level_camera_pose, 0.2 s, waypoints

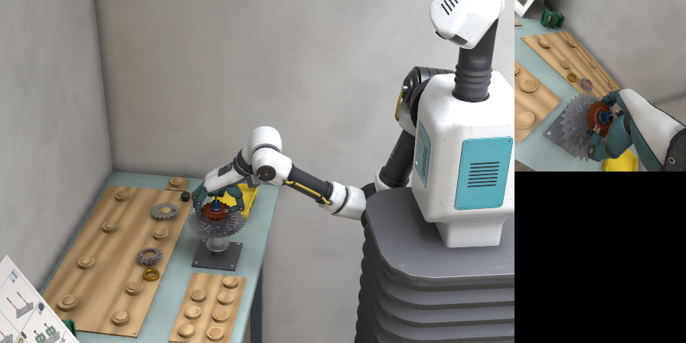R -89 1078 1584, -2 99 11, -100 -3 7, 66, tips 17 15 108, 21 96 125, 4 96 125, -10 40 66, -21 39 60. Base. Camera 1208, 0 52 85, 100 0 0
R478770646498599511400497507066t500500500i500500500m500500500r500500500l500500500 B500500500

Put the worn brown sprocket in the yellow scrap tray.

R478767646499599511400498507063t499501500i500499500m500499500
